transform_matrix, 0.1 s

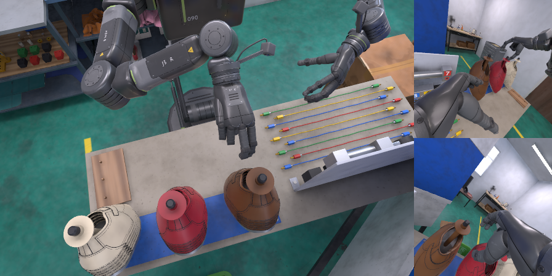R 554 -37 451, 38 -5 -92, 92 -1 38, 59, tips 15 10 124, 24 84 126, 6 84 125, -10 40 66, -21 39 60. L 392 218 377, -19 -83 -53, -96 26 -7, 96, tips 16 12 123, 21 -102 125, 3 -106 126, -13 -107 122, -27 -102 104. Base. Camera 745 -155 993, -37 8 -92, 26 97 -2
right matrix: 0.026 0.924 0.382 0.554 0.999 -0.006 -0.054 -0.037 -0.048 0.383 -0.923 0.451; gripper: 0.059; thumb: 0.015 0.010 0.124; index: 0.024 0.084 0.126; middle: 0.006 0.084 0.125; ring: -0.010 0.040 0.066; little: -0.021 0.039 0.060
left matrix: -0.196 -0.962 -0.189 0.392 -0.496 0.264 -0.827 0.218 0.846 -0.068 -0.529 0.377; gripper: 0.096; thumb: 0.016 0.012 0.123; index: 0.021 -0.102 0.125; middle: 0.003 -0.106 0.126; ring: -0.013 -0.107 0.122; little: -0.027 -0.102 0.104
base: 0.000 0.000 0.000

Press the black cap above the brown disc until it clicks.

right matrix: -0.064 0.905 0.420 0.501 0.997 0.074 -0.007 -0.065 -0.038 0.418 -0.908 0.437; gripper: 0.060; thumb: 0.015 0.009 0.124
left matrix: -0.197 -0.962 -0.188 0.392 -0.496 0.264 -0.827 0.217 0.846 -0.070 -0.529 0.378; thumb: 0.015 0.012 0.123; index: 0.021 -0.105 0.125; ring: -0.013 -0.106 0.122; little: -0.028 -0.104 0.102
